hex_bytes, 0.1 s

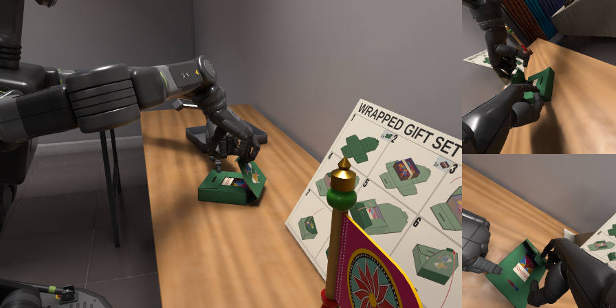R -4 362 907, -15 99 0, 99 15 -2, 34, tips 16 14 110, 15 82 112, 6 44 74, -10 41 66, -21 39 60. L -41 424 1034, 5 98 -20, -25 21 94, 0, tips 33 -78 95, 29 -110 121, 6 -40 64, -10 -38 58, -22 -37 55. Base. Camera 1211, -1 35 94, 100 2 0

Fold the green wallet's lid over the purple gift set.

7F08BC7567D980280E7D88177F182180A7E680F800800800800800800800800800800800800800800800FFF800800800800800800800800800800800800800800800800800800
